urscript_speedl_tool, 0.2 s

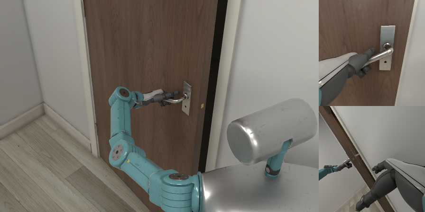R 359 1287 1070, -95 25 20, 18 -13 98, 96, tips 15 -12 123, 21 106 124, 4 106 125. L 67 1266 1327, 69 70 -19, -45 21 -87, 0, tips 66 -96 79, 22 -50 77, 5 -50 64. Camera 2202, 1 68 73, 100 -2 0

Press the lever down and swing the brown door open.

speedl(in_tool([0.000, 0.000, 0.000, 0.00, 0.00, 0.00]), a=5) # right
rq_move(0) # right
set_thumb([0.000, 0.000, 0.000]) # right
set_index([0.000, 0.000, 0.000]) # right
set_middle([0.000, 0.000, 0.000]) # right
speedl(in_tool([-0.063, 0.135, -0.126, -0.11, -0.50, 0.32]), a=5) # left
rq_move(255) # left
set_thumb([0.000, 0.000, 0.000]) # left
set_index([0.000, 0.000, 0.000]) # left
set_middle([0.000, 0.000, 0.000]) # left
